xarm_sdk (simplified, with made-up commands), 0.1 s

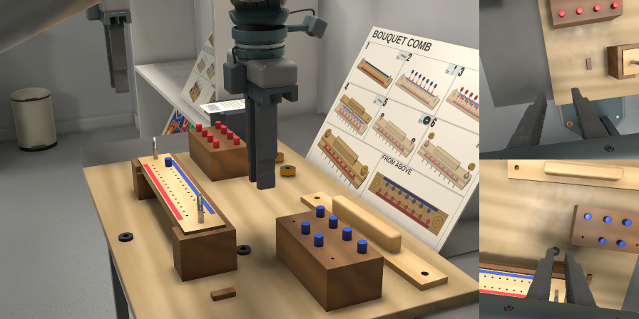R 569 -223 132, 0 0 -100, -2 -100 0, 18. L 461 204 184, 0 -1 -100, -2 -100 1, 42. Camera 273 -921 441, 33 88 -35, 93 -37 -3
right.set_servo_cartesian([569.0, -223.2, 131.9, -179.8, 0.2, -1.0])
right.set_gripper_position(117)
left.set_servo_cartesian([461.4, 204.2, 183.9, 179.7, -0.1, -0.9])
left.set_gripper_position(276)

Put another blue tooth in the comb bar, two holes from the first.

right.set_servo_cartesian([593.1, -293.8, 116.9, -180.3, 0.1, -1.1])
left.set_servo_cartesian([461.4, 204.1, 184.0, 179.8, -0.1, -1.0])
